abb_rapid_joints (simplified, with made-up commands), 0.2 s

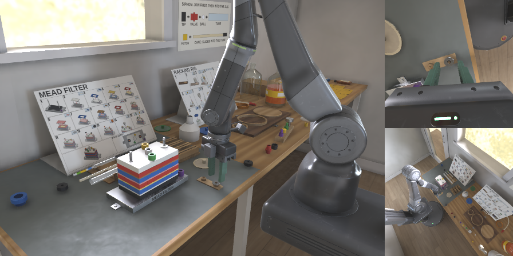R joints -18 40 122 -1 18 -58, 372 31 44, 0 0 -100, -97 23 0, 38. Torso joints 445. Base. Camera -87 732 522, 58 -73 -36, -77 -63 3
MoveAbsJ [-17.8,40.4,121.5,-0.5,18.0,-58.2], v10, fine, tool0;
g_MoveTo 38.3;
Set_torso [444.6];
Set_base [0.0,0.0,0.0];

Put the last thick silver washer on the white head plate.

MoveAbsJ [-18.0,42.7,121.4,-0.6,15.8,-57.9], v50, fine, tool0;
Set_base [0.1,0.2,0.0];
